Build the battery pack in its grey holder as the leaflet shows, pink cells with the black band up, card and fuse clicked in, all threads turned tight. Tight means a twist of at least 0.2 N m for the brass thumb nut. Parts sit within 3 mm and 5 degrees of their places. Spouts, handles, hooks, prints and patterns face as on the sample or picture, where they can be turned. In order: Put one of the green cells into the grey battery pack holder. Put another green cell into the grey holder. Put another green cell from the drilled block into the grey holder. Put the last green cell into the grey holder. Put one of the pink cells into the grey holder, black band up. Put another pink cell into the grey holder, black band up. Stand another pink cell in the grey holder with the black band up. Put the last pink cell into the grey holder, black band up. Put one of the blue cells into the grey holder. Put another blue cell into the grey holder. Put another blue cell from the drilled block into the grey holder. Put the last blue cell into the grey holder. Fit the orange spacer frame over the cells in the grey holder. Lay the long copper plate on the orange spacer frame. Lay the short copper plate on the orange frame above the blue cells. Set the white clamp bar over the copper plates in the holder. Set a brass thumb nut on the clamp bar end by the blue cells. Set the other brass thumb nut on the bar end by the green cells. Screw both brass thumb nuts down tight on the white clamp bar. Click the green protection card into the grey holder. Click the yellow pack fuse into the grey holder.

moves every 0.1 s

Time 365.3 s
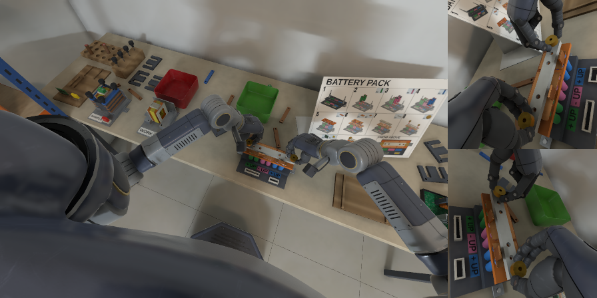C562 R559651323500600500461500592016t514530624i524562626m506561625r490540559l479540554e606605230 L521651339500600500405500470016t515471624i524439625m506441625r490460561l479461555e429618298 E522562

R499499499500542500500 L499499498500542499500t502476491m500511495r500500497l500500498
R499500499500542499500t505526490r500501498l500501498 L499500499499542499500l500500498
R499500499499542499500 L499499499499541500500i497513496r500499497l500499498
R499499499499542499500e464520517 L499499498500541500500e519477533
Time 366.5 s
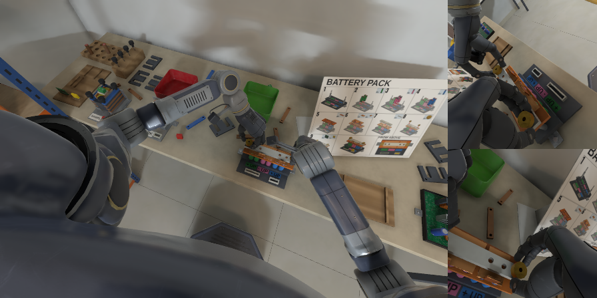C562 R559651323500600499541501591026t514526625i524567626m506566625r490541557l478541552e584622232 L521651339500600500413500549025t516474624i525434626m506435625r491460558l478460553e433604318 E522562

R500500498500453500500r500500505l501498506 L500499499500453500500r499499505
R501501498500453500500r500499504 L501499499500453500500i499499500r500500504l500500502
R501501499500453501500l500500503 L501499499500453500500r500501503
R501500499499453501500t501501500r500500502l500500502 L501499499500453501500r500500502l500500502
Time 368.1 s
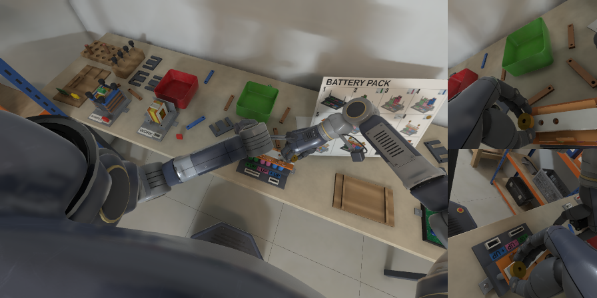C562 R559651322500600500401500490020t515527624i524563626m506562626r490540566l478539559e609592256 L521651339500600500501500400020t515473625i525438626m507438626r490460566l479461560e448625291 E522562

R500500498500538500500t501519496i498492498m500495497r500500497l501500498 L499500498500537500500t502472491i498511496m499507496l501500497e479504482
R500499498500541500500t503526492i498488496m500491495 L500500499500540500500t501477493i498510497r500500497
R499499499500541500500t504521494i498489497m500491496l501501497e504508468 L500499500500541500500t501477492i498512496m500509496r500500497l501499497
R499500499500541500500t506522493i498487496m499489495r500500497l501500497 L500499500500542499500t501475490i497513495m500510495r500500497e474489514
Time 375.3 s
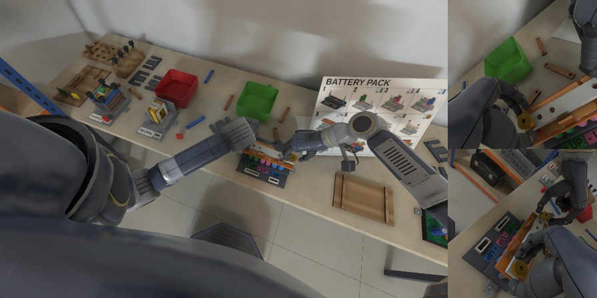C562 R559651323500600499402501518030t515524624i524569625m506569625r490540566l479539560e612590251 L521651339501600500473500404030t515476624i524431625m506431625r490460566l478461560e443625288 E522562

R498499500501464501500 L499501499500464501500
R499499499500477500500t500504500i500495500m500495500 L499499499500477501500t500495500i500505500m500505500
R499499499500491500500t500504500i500495500m500495500 Lt500501500i500505500m500505500
R499500499500507500500t500499500i500495500m500495500e503499496 L499500499500507501500t500501500i500505500m500505500e495499501
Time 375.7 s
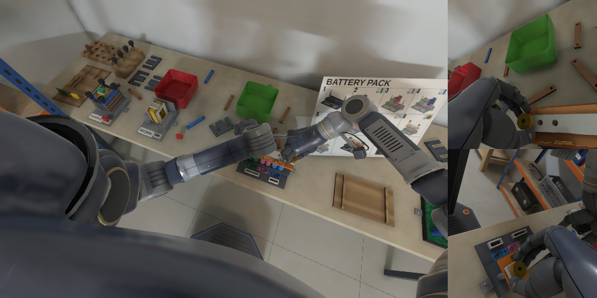C562 R559651322499600499402499482021t515528625i524564626m506563626r490540566l479539560e609589260 L521651338501600500509500400021t515473625i524437625m506436626r490460566l478461560e450624293 E522562

R499500499500520499500t500501500i499499500m500499500 L499500499500520500500i500505500m500500499
R500500499500530499500t501512497i499495498m500496498r500500499l500500499 L499500498500530500500t500498499i500502499m500502499
R500500499500538499500t503522493i498492497m499492496r500500497l501500497 L499500498500537500500t501487497i499505498m500506498r500500499l500500499e477502483
R500499498500541500500t503520494 L500500498500541500500t502478493i498509496m499511496r500500497l501500497
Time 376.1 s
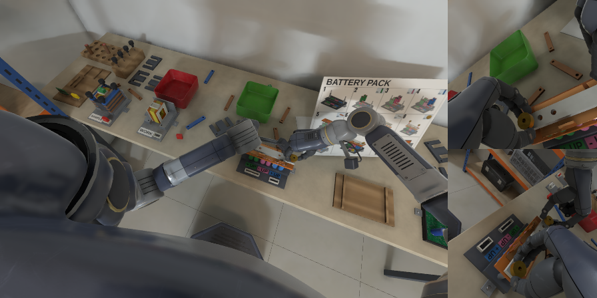C562 R559651323500600499401501517018t514529624i524563625m506562625r490540566l479539559e613591249 L521651338500600500475500403020t515473624i524439626m506437625r490460566l478461560e443625287 E522562

R499499498501541500500t503519494i498491497r500500497e507505468 L500499499500542500500t502474491i498513496m499513495
R499500499500541499500t504521493i498489496m500490495r500500497l501500497 L499499499500542499500t501476492i498512496m499512495r500500497
R499499499500541500500t504523492i498488496m500489495 L499499499500542499500t500483495i499508498m500508497r500500497l501499497e472481529
R498499498500542500500t504524491r500500497 L499499499500541500500t500482494i498508497
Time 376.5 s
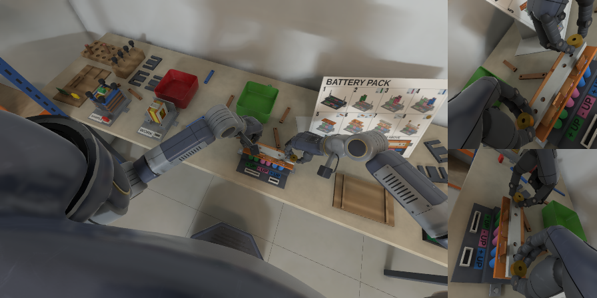C562 R559651323501600499430501571017t514530624i523563625m506561625r490540562l479539556e614594237 L522651339500600500422500437017t516471624i524440625m506439625r490460563l479461557e431621293 E522562

R498499498500542500500r500500497l500500498e481530483 L499500499500541500500t501479494i498509497m500510496r500500497
R498499499500541500500l500500498 L499500499500542500500t501477492i498511496m499511495r500500497l500500498
R498499499500542499500 L498500500500542500500t501475491i498512496m499512495l500500498
R498499500500542499500t505523492r499501498l500501498 L499499500500542500500r500499497l500500498
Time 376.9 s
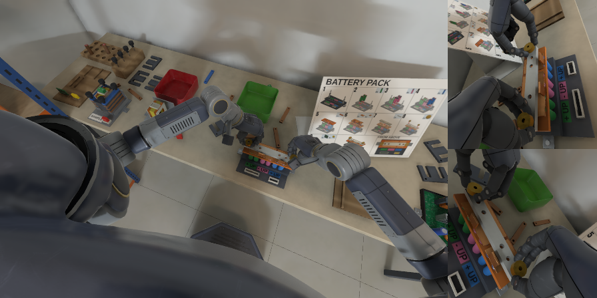C562 R559651323499600499493501600016t514531624i523563625m506562625r491540558l479539553e603609231 L521652338500600500400500502017t516471624i524440625m506439625r490460559l479460553e426609309 E522562

R499499500500542499500 L499499500500542500500l500499498
R499499500500542499500e463524516 L499499500500542500500i498512495
R499499500500542499500t504522492i499489496m500491495r500501499l500501499 L500499501500541500500t500478493i498511496m500511495
R499499499500538499500t502510497i499495498m500496498 L500499501500537500500t500490497i499505498m500505498
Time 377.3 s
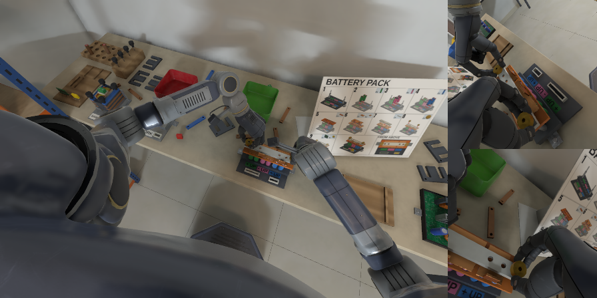C562 R559651323499600500554501584017t514530624i523562625m506561625r490541557l479541552e587620236 L521652339500600500420500561017t516470624i524439625m506439625r490459557l479459551e435601322 E522562

R499499499499532499500t500500499i500501500m500501500r500500501l500500501e482504527 L500499500500532500500t500501500i500500501m500499500l500501501
R499499500499520499500t500498500i500502500m500502500r500499501l500499501 L500499500500521500500t500502500i500499500m500498500r500500501
R499499499500508499500t500497500i500503500m500503500 L500499500500509501500t499503500i500498500m500497500
R499499498t501497500i500504500m500504500 L500500499500502501500t499504500i500497499m500497500
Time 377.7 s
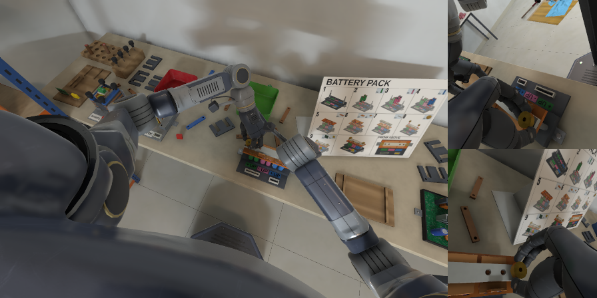C562 R559651323500600500578500563022t513527624i523564625m506564625r490540558l478540552e582621243 L521651338501600500443501582022t517473624i524436626m506436626r490459558l478460552e442597326 E522562

Rt502497500i500505500m500505500r500500502l501500502 Lt499505500i499494499m500494500r500500502l500500502
Rm500504500r500500504l501499504 Lt499502500i499494499r500502503
Rr500499504l500499503 Li500496500r500501506l501501505
R500500499499496500500t501500500r500501504 L500499498500496500500
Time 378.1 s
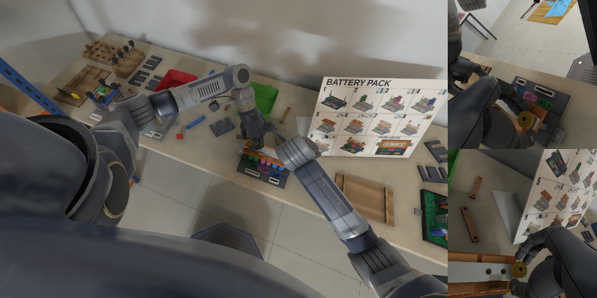C562 R559651322500600500577500563030t514524624i524569625m506569625r490540561l479539555e582621243 L522652339500600500444500583031t516476624i523430625m506431626r491461561l478460555e443597326 E522562

R500500499499484500500r500501503l500500502 L500499498500484500500i501501500l501501504
R500499499500471500500r500501504e516497478 L499500499500471500500i500501500m501500500r500500502l500500502e477511486
R500499498501461500500r500500502 L499500498500462500500l500500502
R500499498500455501500r500500502l501500502e535483476 L499500499500456500500r500500502
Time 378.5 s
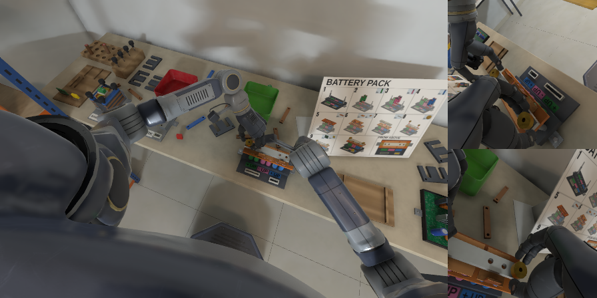C562 R559651323501600499547500588030t515524624i524569625m506569625r490541565l478539557e588620235 L521652338500600499417500555031t516476624i524431625m507429626r491461565l479461559e434602320 E522562

R500500499500453501500 L500500501501452500500m499502499
R500500500500453501500l500500502e545465493 L501500504501451501500m498504499r499499501
R500501501500453501500l500500501 L501500507501451500500
R501501501500454501500 L500501505500453500500
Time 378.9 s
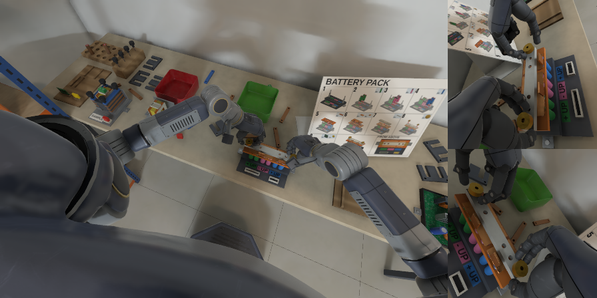C562 R559651323501600499477501597030t515524624i524569625m506569625r490541566l479539559e606605232 L521652339500600500401500486030t516476624i524431625m506431625r490460566l479461560e426611307 E522562

R500499500500456501500 L500500500500456500500m499500500
R500498499500458501500 L499499498501458500500m500499500
R500498499500458501500 L499499497501458501500
R499498500500457501500 L499500498500457501500
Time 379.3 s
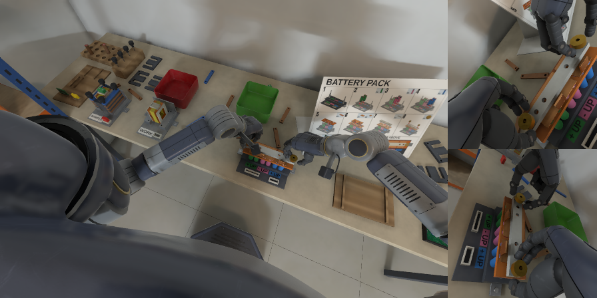C562 R559651322500600499423501564030t515524624i523569625m506569625r490541566l479539559e616591240 L522651339501600500430500429030t516476624i524431625m506431625r490460566l479461560e433622291 E522562

R498499500501456501500 L499501499500456501500e530511491
R498499500501454501500t500501500m500499500 L499501499500454501500t499499500i500501500m500501500
R499499500500457500500t500504500i500496500m500496500 L499500499500458501500t499496500i500504500m500505500
R499499500500464500500 L499500499500464500500
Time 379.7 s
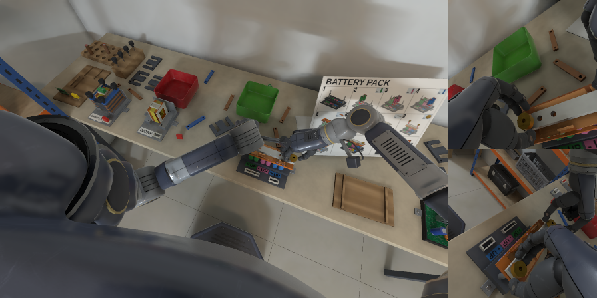C562 R559651323500600499401500510029t515525624i523569625m506568625r490541566l479539559e611588255 L521651339500600500481500402029t515475624i524431625m506431625r490460566l479461560e446625290 E522562

R498499499500477500500t500504500m500496500 L499500499500477500500t500496500i500505500m500505500
Rt500503500i500496500m500495500 L500499498500491500500t500501500i500505500m500505500
R499499499500507500500t500499500i500496500e503499495 L499499498500507501500i500505500m500505500e495499502
R500499499500520500500i500496500m500495500 L499500498500520501500i500505500m501500500
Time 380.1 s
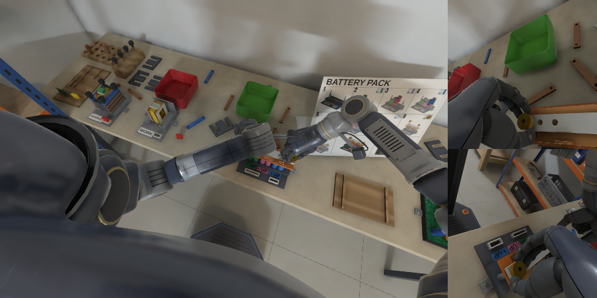C562 R559651322500600499401500484021t515528624i524564625m506563625r490541566l479539559e610587259 L521651338501600500508500400022t514474624i524437625m506437626r490460566l479461560e449624293 E522562

R500500499500530499500t500502500i500501500m500499500 L499501498500530500500i500503500m500499499
R500500499500538499500t501512498i499496499m500495498r500500499l500500499e511507466 L500500498500538499500t501492498i499503499m500504498r500500499l500500499e476502483
R500500499501541500500t502522494i499492497m500491496r500500497l500500497 L500499498500541500500t502482496i498508497m499509497r500500497l500500498
R500500499501541500500t503526491i498488496m500487494l501500497 L500500498500542500500t503474492i498513495m499513495l501500497
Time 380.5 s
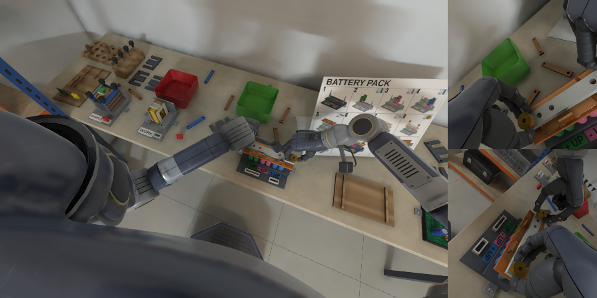C562 R559651323500600499408500539018t515529624i523563625m506563626r490541565l479539558e614590245 L521651339500600500453500412019t515472624i523438626m506439625r490460565l479461559e440625287 E522562

R499500499500541500500t502519494i499491497m499489495r500500497e506501476 L500500499500541499500r500500497e472487516
R499500499500540500500t502517495m499488495r500500497l501501498 L499499499500540499500t502479493m500510496r500500497l501499497
R499500499500540500500t502519494i499491498l501501498 L499500499500541500500t501481494i498512496m500509497
R499499499500541500500t503522492i498490497m500487494r500500497l500500498 L499500499500541500500t501482495i498511496m500508497r500500497l500500498
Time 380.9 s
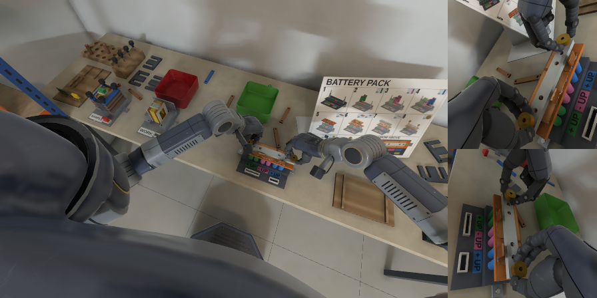C562 R559651323500600500447500585017t515530624i524561625m506562625r490541561l479540555e615593236 L522652339500600500410500456017t515471624i524439626m506440625r490460561l479460555e428617297 E522562

R499499499500542500500t503525491i498489497m499486494r500500497l500500498 L499500498499541500500t501480494i498512496m500509496r500499497l500500498
R499499499500542499500i498489496l500500498 L499500499499541500500t501477492i498514495m500511495l500500498
R500499499499542499500r500501497l500501498 L499500499500542500500t501476492r500499497l500499498
R500499500499543499500l500501498 L499500499500542500500l500499498
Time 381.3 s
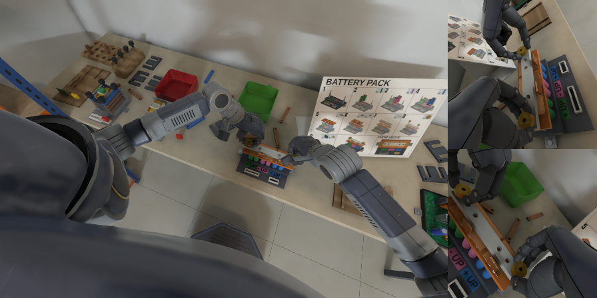C562 R559651323499600500507500600017t514530624i524561625m505562626r491541558l479540553e602610232 L521652339500600500401500516017t515471624i525439626m506440625r490459558l478460553e427606313 E522562

R500499499500543499500 L499500499500542500500i497514495r500499498
R500499499500542499500t504524491e465520521 L499500499500542500500t501477492i497513495
R500499499499538499500t502512497i499495499m500493498 L499500499499538500500t500489497i498506498m500505498
R500500499499533499500t500499500i500501500m500500499l500500501 L499500499499533500500t500501500i501500500m499500500r500501501l500500501
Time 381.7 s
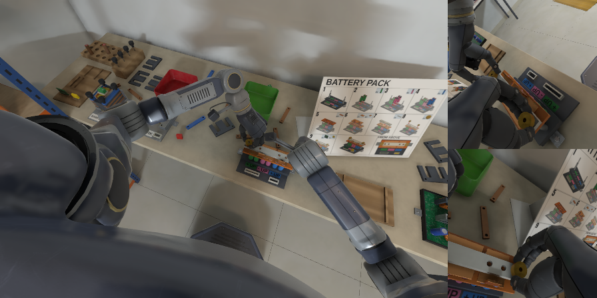C562 R559651323499600500563500577017t514529624i524561625m505562626r491541557l479541551e586620239 L522652339501600500428501570017t515471624i524438626m507440625r490458557l478459552e438599324 E522562

R500500498499522499500t500498500i500502500m500502500 L499499499500522500500t500502500i501499500m500498500
R499500498499509499500t500498500i500503500m500503500 Lt500503500i501498500m500498500
Rt501497500i500504500m500504500 L499500499500502501500t500504500i500497500m500497500
R500500498500500500500t501496500i500505500m500506500r500499502l500500502 Lt500505500i499494500m500493500r500500502l500500502
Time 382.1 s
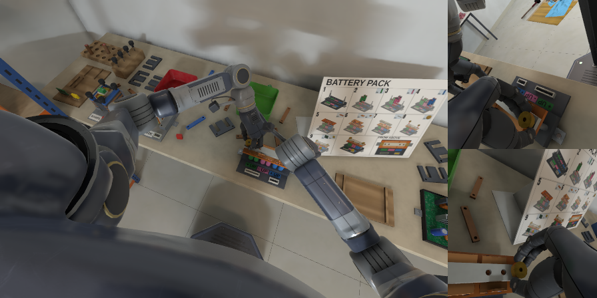C562 R559651323500600500577500564023t514527624i524564625m505565626r491541557l478541552e582620244 L521652338500600499443501582023t516474624i525435626m506437625r490460558l478459553e443597326 E522562

R500500498t501497500i500505500m501504499r500499504 Lt499502500i499494499m500492499
Rl501498505 Li499497499m500494499r500499504l501502503
Rr499500506 Li499499500m500498500r500500504l501502503
Rl500499504 Ll501501503
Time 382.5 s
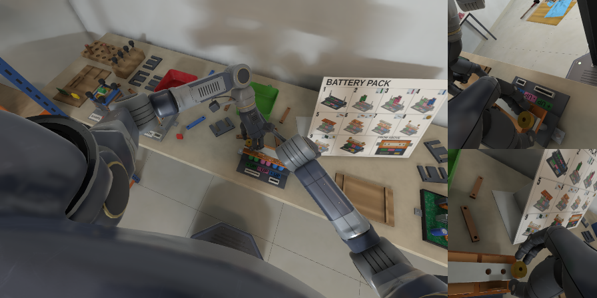C562 R559651322500600500577500564030t515524624i524569625m506569625r491540561l479540556e583621243 L521652339500600499444500583031t515476624i524430625m506430624r490459561l478460555e443596327 E522562

Rt500501500r500500504l500500502 Lm500501501l501501502
R499499499r500500502l500500502 Lr500500502l500500502
Lr500500502l500500502
Rr500500501 Lr500500502
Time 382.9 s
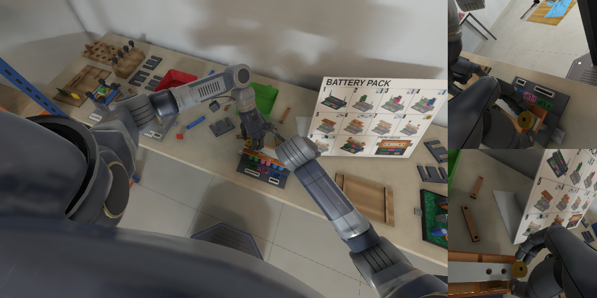C562 R559651322500600500577500564030t515525624i524569625m506569625r490540566l479539559e582621244 L521652338500600499444500583031t515476624i524430626m506431625r490460565l479461559e443596327 E522562

Lr500500502
hold
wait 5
R500500499500489500500e509498493 L500499499501488500500e489503496
R500500499500476500500 L500499499501476500500
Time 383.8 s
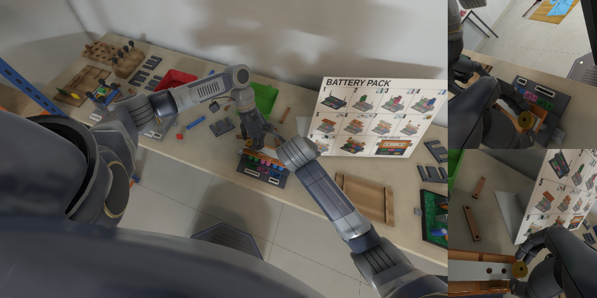C562 R559651322500600499573500569029t515525624i524569625m506569625r490540566l479539560e584620242 L522652338500600500438500578031t515476624i524430626m506431625r490460566l479461559e441597326 E522562

R500499498500467500500e523493477 L499500498500467500500
R499498498500461500500 L499500498500461500500
R500499499500459501500 L500500500500459500500e474516474
R501500500500459501500 L500500503501458500500m499502499
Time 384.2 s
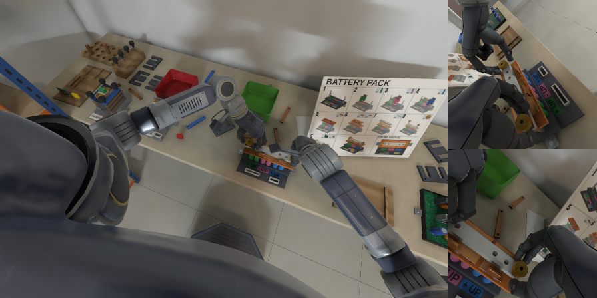C562 R559651323500600499525501597029t515525624i524569625m506569625r490540566l479539560e596615234 L522652338500600499406500535032t515476624i524430626m508429626r490460566l479461559e430604317 E522562

R501500500500458501500e541465495 L500500505501457500500m498503499
R500501501500458501500 L500501508501457500500m498504499
R500501501500458501500 L500501504500458500500m498502500
R500499500500459501500 L500500500501458500500m499500500
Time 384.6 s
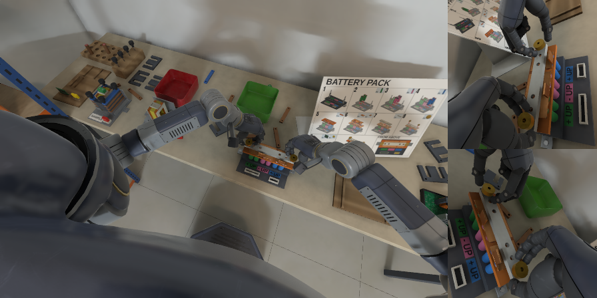C562 R559651323500600499470501595029t515525624i524569625m506569625r490540566l479539560e612598234 L521651339500600499402500480030t515476624i524431625m506432625r490460566l479461559e425613304 E522562

R500499498500460500500 L499500498501459500500m500499500
R500498499500461500500t500504500i500498500m500497500 L499500498500460501500t500497500i500504500m500503500
R499498500500465501500t500505500i500496500m500496500 L499500499500464501500t500496500i500506500m501505500
R498498501500470502500t500505500m500496500 L499500499500471501500t500496500i500506500
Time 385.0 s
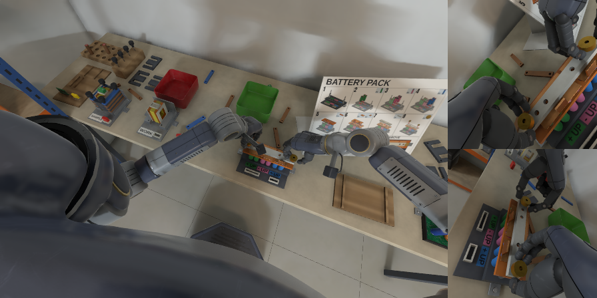C562 R559651322501600499418501558025t515527624i524567625m506567625r490540566l479539560e617587243 L522651339501600500436500423026t515474624i524434626m506434625r490460566l479461559e434623290 E522562

R498499500501482501500t500505500i500496500m500496500 L499500499500482500500t500501500i500506500m500505500
R498499500501493500500t500499500i500496500m500496500 Li500506500m500505500
Ri500496500m500496500 Li500506500m500505500
R498500499500501500500t500500499i500501500m500495500 L499500498500501501500m500501500
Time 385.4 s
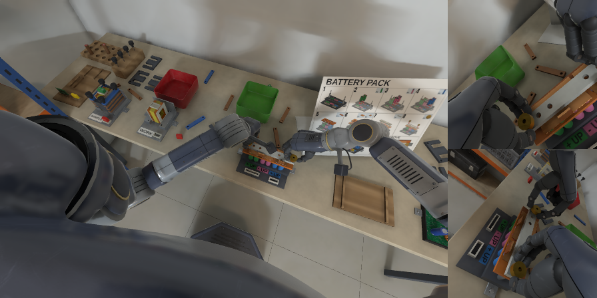C562 R559651323500600500410500543021t515527625i524563625m506563625r490540566l479539560e616588245 L521651339501600500449500414021t515475624i524440626m507438626r490460566l479461559e438624288 E522562

R499500499500508500500t500506499i500499500m500499500 L499501498500508501500t501489498i499506498m500504498r500500499e494496506
R500500498500515500500t501518495i499494498m500496498r500500498l500501498 L499501498500516500500t502478494i498510495m499509495r500500497l501499498
R499499498500522500500t503527491i498488496m500491495r500500497l501500497 L498500498500522500500t503470489i497515493m499514493
R498499499500526500500t504527490i498488495m500488494 L498500498500526500500t502474491i497513494m499512494r500500497l501500497
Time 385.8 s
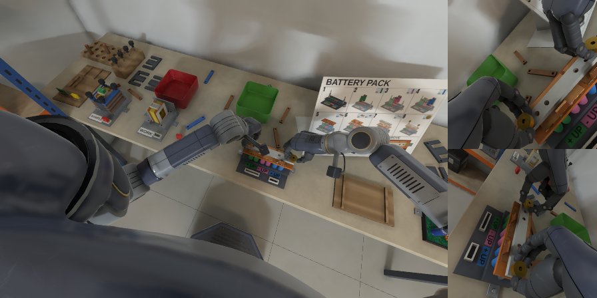C562 R559651322500600500421500561017t513530624i524563625m506562625r490540564l479539558e616588241 L521652339500600500433500426017t515472624i524441625m506439625r490460564l479460558e433622290 E522562

R498499499500528500500t505528489i498486495m499487493r500500497l501501497 L498500499500528500500i497515495m499513495r500500497l500500498
R498499499500528499500m499487494r500500497l501500498 L498499499500529500500t502473490i497516494m499514494l500500498e481480528
R498499499500528499500t506528489l500500498 L498499500500529500500r500500497l500500498
R498499499500529500500r500500497l500500498 L498500500500529500500r500500497l500499498
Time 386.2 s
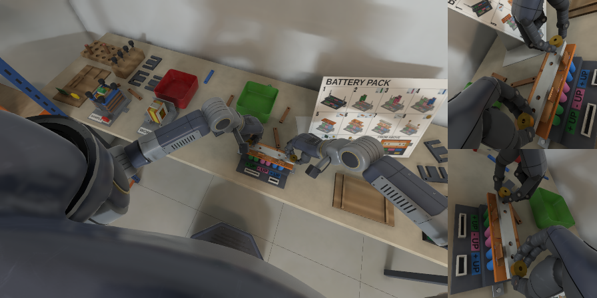C562 R559651322500600499453501588016t514531624i524562625m506562625r490540561l479539555e615592236 L521651338500600500408500461016t515471624i524441625m505440625r490460561l479460555e426615301 E522562

R498499499500529500500 L498500500500528500500l500499498
R498499499500528500500r500501497l500501498 L498500500500528500500r500499497l500499498
R498498499500525499500 L498500500500525499500
R498498500500521499500t505523492i498489496m500489495 L499500501500520499500t501478493i497512496m500511495l500500498
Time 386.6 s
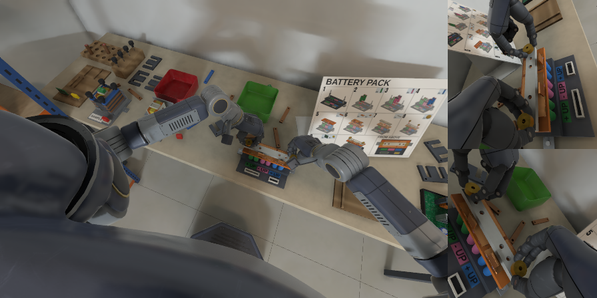C562 R559651322500600499492501600016t514531624i524563625m506562625r490541558l479540553e607604232 L521651338500600500400500501016t515471624i524441625m505440625r491459558l479459553e424607310 E522562

R498499500500512500500t502509498i499495499m500496499r500499500 L499499501500512500500t500491498i499505498m500504498r500500501l501500500
R498499499500504500500t500499500i500501500m500501500r500499501l500499501 Lt500501500i500499500m500499500l500500501
Rt500498500i500502500m500502500 L499500501500501500500t500502500i500498500m500498500
Rt500497500i500503500m500503500r500500501 Lt500503500i500497500m500497500r500501501
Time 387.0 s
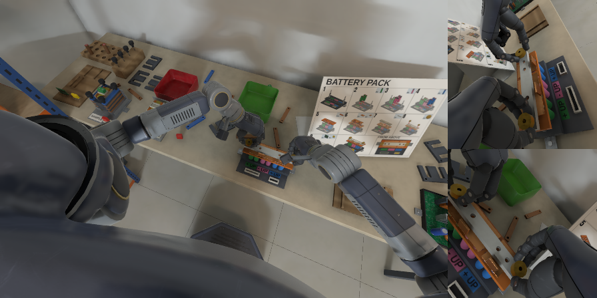C562 R559651322500600499503501600020t514529624i524564625m506564625r491540559l479540553e604607232 L522651339500600500401501512020t516474624i524439626m505438625r491459558l478459553e426606313 E522562

Rt500497500i500504500m500504500 Lt499503500i500497500m500496500
Rt501496500i500505500m500505500r500500503l500500502 Lt499505500i500491499m500494500r500500502l500500502
Ri500503500r500500503l501499502 Lt499502500i499491499r500500502l500500503
Rt501498500r500500503l501499503 Lt499500500m501496500r499499504
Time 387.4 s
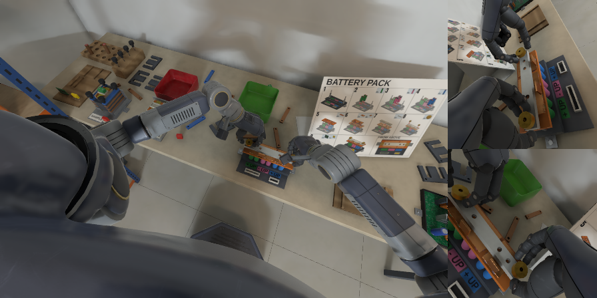C562 R559651322500600499503501600029t514525624i524569625m506569625r491540561l479539555e604607232 L522651339501600500401501512031t515478624i524431625m505432625r491460560l478459555e426606313 E522562

Rr500500502l501499503 Li499499500r499500504
R500499499500499500500r500500502l500500502 L500499498500499500500l500500502
R500499499500489500500r500500502l500500502 L499499498500489500500t500499500r500500502
R500500499500477500500r499500502e522475503 L499500499500477500500r500500502
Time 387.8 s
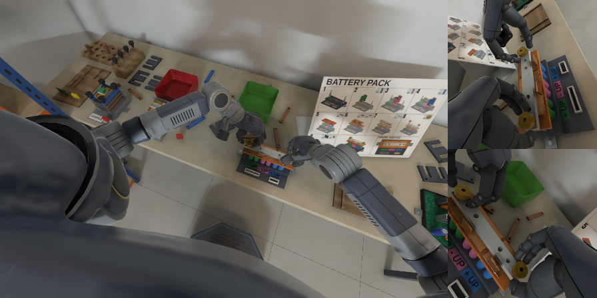C562 R559651322500600499500501600030t514524624i524569625m506569625r491540563l479538557e606606232 L522651339500600500400500509031t515476624i523430625m506431625r490460564l478459557e425607311 E522562

R500500499500467500500 L500500499500468501500
R500500498500462500500t501502500i500498500m500498500r500500502l500501501 L500500498500462501500t500498500i500501500m500503500l501502502
R500499499501464501500t501505500i500496500m500495500 L500499499500463500500t500496500i500504500m500505500r500500501
R500499500501469501500i500496500 L500499500501469500500t500496500m500505500
